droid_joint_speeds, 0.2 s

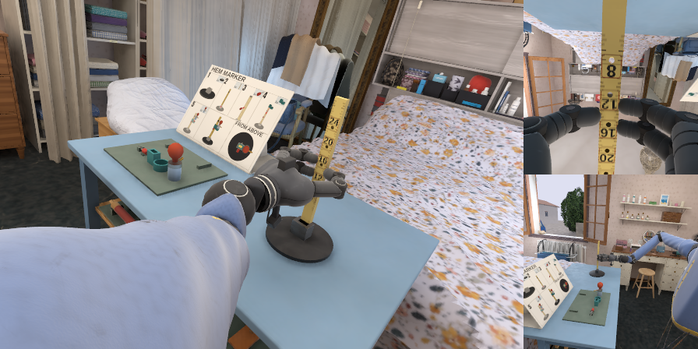R joints 103 57 -134 120 40 -34 -12, 884 -214 189, 92 38 0, -38 92 1, 19, tips 0 -24 158, 15 18 160, -15 18 160. Torso joints 501. Base. Camera 487 -648 422, 46 78 -43, 89 -43 18

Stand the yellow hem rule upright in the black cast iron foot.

[-0.14, 0.05, 0.20, 0.04, -0.07, -0.02, -0.07, 0.97, 0.000, 0.000, 0.000, 0.000, 0.000, 0.000, 0.000, 0.000, 0.000, 0.004, 0.000, 0.000, 0.00]
